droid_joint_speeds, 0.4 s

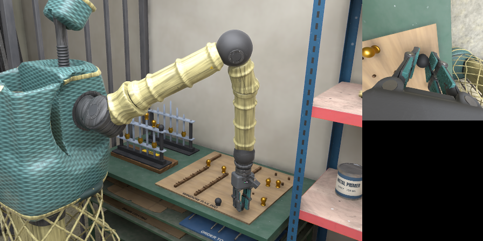R joints 144 46 -19 121 -75 -21 143, 488 -550 51, 1 0 -100, -90 43 -1, 26. Torso joints 775. Base. Camera -709 -1331 915, 69 65 -33, 69 -73 0

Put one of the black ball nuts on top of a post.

[0.03, -0.17, 0.12, 0.13, 0.04, -0.01, 0.15, 1.00, 0.003, 0.000, 0.000, 0.000]
